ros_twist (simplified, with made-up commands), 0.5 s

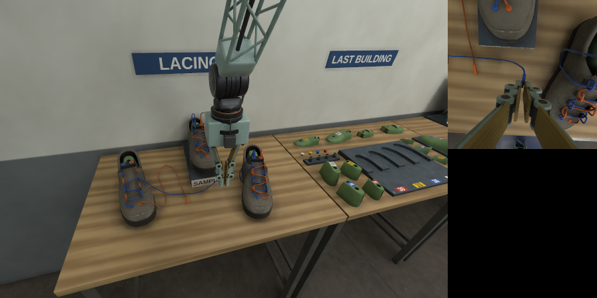R 802 13 100, -1 0 -100, -9 -100 0, 5. Camera 305 176 585, 79 -25 -56, -28 -96 3

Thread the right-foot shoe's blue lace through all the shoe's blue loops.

twist: {linear: {x: -0.102, y: 0.032, z: -0.121}, angular: {x: 0.00, y: 0.00, z: -0.22}}
gripper: {position: 0.000}
